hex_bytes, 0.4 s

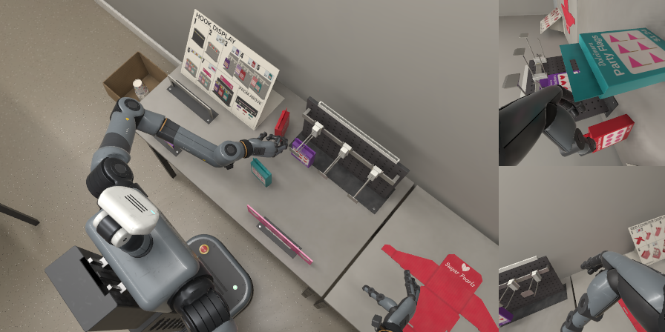R 318 1224 96, -22 63 75, 96 2 27, 96, tips 17 -13 122, 29 106 123, 6 107 125, -18 107 121. L 18 1456 631, 34 53 78, -91 0 40, 53, tips 16 -12 124, 27 -81 125, 6 -82 125, -13 -40 67. Base. Camera 1584, -5 94 34, 100 5 0

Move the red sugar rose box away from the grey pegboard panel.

8008008008008008000008008008008008008008008008008008008007FA803955800800800713800800800800800800800800800800800800800800800
